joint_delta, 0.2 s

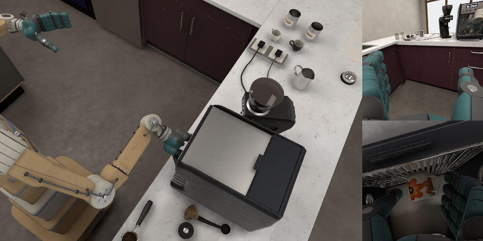R joints 8 34 89 -28 -89 8, 461 -677 113, 10 -88 -47, 97 -2 24, 89, tips 0 -59 180, 43 56 184, 14 56 184, -14 56 184, -43 56 184. L joints 39 31 17 117 -89 -31, 640 280 118, 41 -91 -7, -91 -40 -8, 156, tips 0 97 180, 43 -93 183, 14 -93 183, -14 -93 183, -43 -93 183. Torso joints 691. Camera 33 -752 1273, 42 18 -89, 53 -84 7

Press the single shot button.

R501485521485476491501t500499500i500501500m500501500r500500500l500500500 L501500499500500499500
